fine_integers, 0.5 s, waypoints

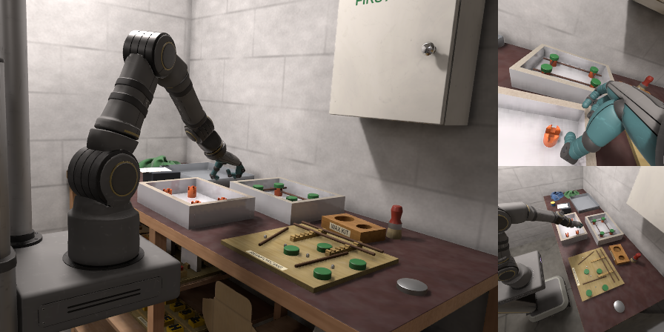R 525 244 940, 17 40 -90, 93 -36 2, 29, tips 13 8 93, 14 64 92, 5 37 62. Camera -231 -779 1199, 63 76 -17, 78 -63 6
52492,24438,94047,-23438,-16220,-5574,2941,1307,843,9329,1363,6428,9164,505,3660,6240

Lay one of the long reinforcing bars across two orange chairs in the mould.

48503,8218,94728,-24382,-21226,-4627,1619,1389,1840,9000,1475,5367,9059,507,3663,6138
